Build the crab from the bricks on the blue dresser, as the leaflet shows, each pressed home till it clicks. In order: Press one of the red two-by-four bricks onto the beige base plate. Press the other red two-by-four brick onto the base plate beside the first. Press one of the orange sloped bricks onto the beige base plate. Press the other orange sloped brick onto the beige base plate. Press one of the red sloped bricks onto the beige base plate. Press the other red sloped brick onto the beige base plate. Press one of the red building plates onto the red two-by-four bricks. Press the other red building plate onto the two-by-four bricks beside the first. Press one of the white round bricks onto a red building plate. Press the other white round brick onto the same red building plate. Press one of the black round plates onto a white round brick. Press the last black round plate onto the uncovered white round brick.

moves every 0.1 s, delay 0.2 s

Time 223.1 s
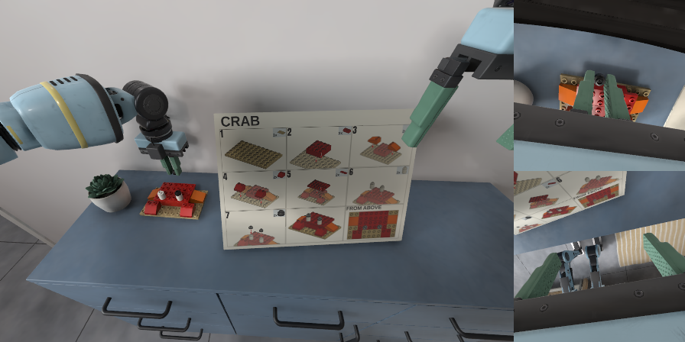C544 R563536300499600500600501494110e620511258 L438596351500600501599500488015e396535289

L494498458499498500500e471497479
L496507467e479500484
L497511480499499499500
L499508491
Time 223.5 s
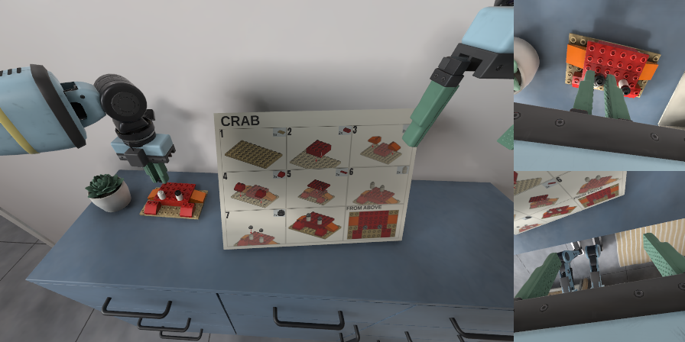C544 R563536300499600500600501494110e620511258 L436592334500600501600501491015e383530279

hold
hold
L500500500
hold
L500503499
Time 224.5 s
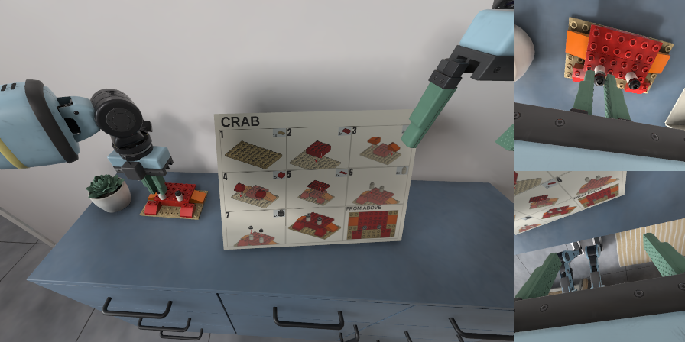C544 R563536301499600500600501494110e620511258 L435596332500600500600500491015e381532278

hold
L500501500
L500502500
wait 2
L500502500
L500504500
L500505500
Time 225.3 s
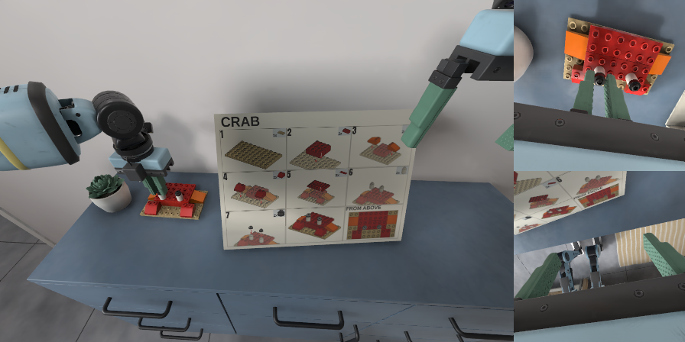C544 R563536301499600500600501494110e620512258 L435596332500600500600500491015e381532279

L500505500
L500504500
hold
L499502500
L499501500
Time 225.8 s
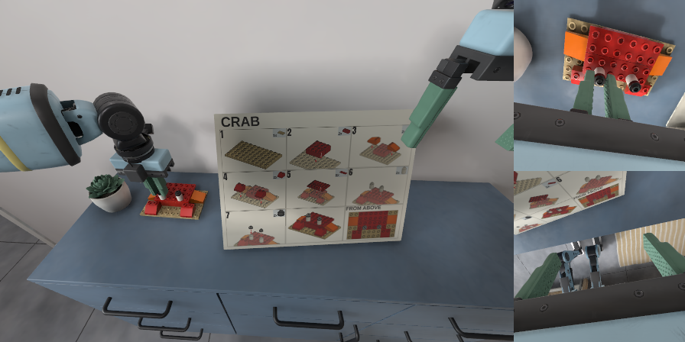C544 R563536301499600500600501494110e620512258 L435597332500600500600500491015e381532279

hold
hold
L500501500500500501510
hold
L500500500500500500500
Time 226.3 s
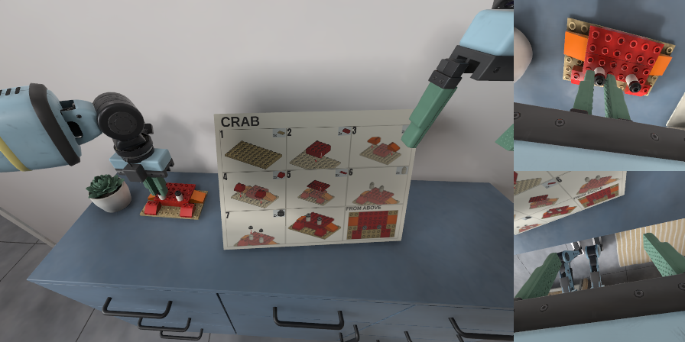C544 R563536301499600500600501494110e620512258 L435597332500600500600500491015e381532279

hold
hold
hold
L500490500500500500505
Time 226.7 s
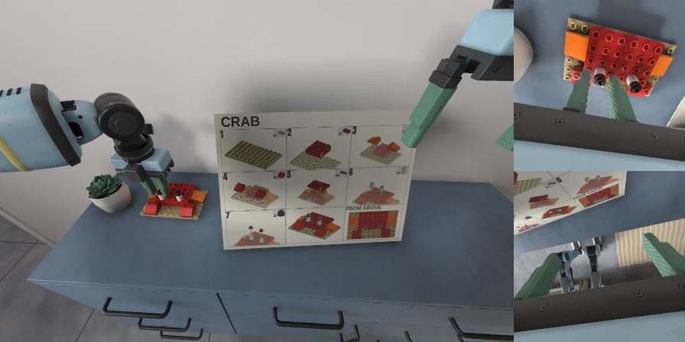C544 R563536301499600500600501494110e620511258 L435597332500600500600500491025e381532279

L500478499500500500538
L500464498
L500455496500500500540e501479496
L500452492500500500539
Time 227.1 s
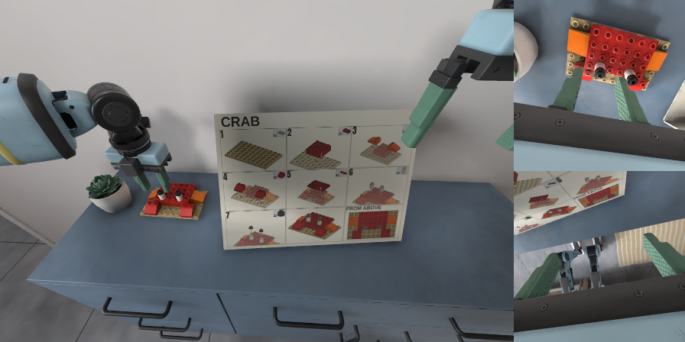C544 R563536301499600500600501494110e620511258 L435591332500600500600500491051e381531278

L501455485500500500537
L500468472
L500484463
L499499468
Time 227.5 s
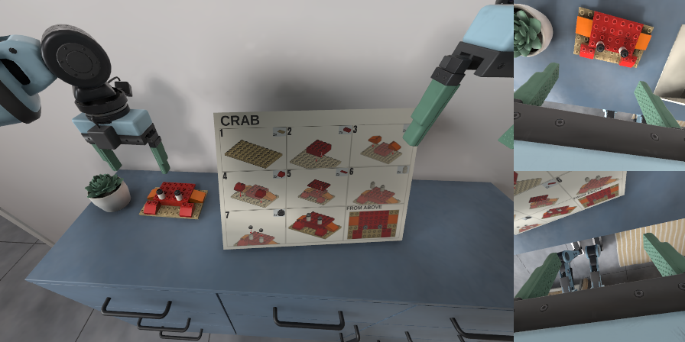C544 R563536300499600500600501494110e620511258 L435569324500600501600500491110e378521273

L500508479
L500508490
hold
hold
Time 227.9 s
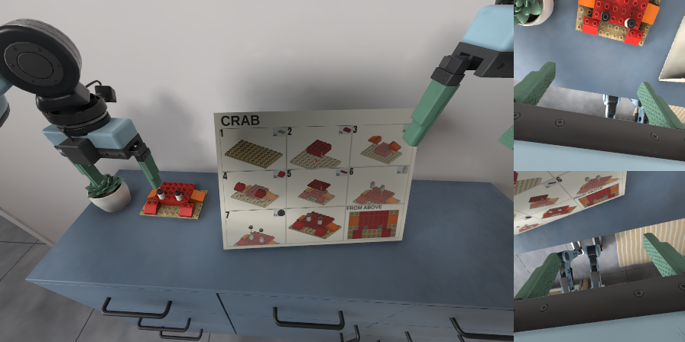C544 R563536300499600500600501494110e620511258 L435570314500600501600500491110e374522269

hold
hold
hold
hold
